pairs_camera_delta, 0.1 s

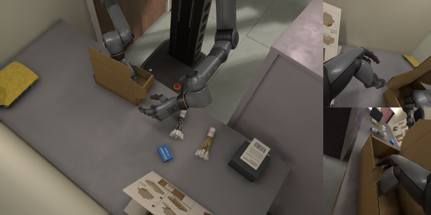R -154 -130 1329, -2 46 89, 49 78 -40, 72, tips 17 -14 121, 29 105 124, 6 44 75, -13 41 67. L -56 -14 1100, -70 -20 69, 57 -73 38, 35, tips 17 -11 124, 27 -82 125, 6 -44 75, -13 -40 67. Base. Camera 1146, 1 -45 -89

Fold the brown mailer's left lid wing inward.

R: position x=-1 y=+4 z=+11 rotation rx=+0.9 ry=-0.1 rz=+0.1 grip=-2 thumb thumb_x=+0 thumb_y=+2 thumb_z=+1 index index_x=+0 index_y=+1 index_z=+0 middle middle_x=+0 middle_y=+0 middle_z=+0 ring ring_x=+0 ring_y=+0 ring_z=+0 | L: position x=-1 y=+3 z=+1 rotation rx=+0.2 ry=+0.0 rz=+0.0 grip=-2 thumb thumb_x=+0 thumb_y=+0 thumb_z=+0 index index_x=+0 index_y=+3 index_z=+0 middle middle_x=+0 middle_y=+0 middle_z=+0 ring ring_x=+0 ring_y=+0 ring_z=+0 | base forward=+0 left=+0 turn_left=+0.0
